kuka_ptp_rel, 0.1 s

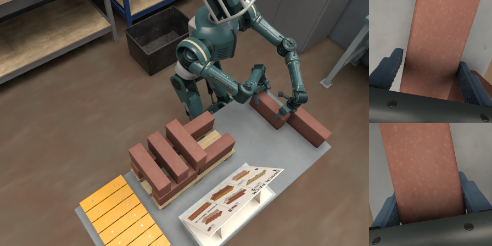R joints 75 -8 -112 90 -129 83 121, 379 95 86, 42 -8 -90, -20 -98 0, 67. L joints 75 8 -93 51 -91 87 -147, 527 64 115, -21 3 -98, 18 98 -1, 74. Torso joints 391. Base. Camera 641 -1033 1536, -30 41 -86, 76 65 4

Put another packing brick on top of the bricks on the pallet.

R: GRIP(56.9)
L: PTP_REL {A1 -0.83, A2 -0.63, A3 -0.27, A4 -1.33, A5 -0.31, A6 -0.82, A7 -0.64}
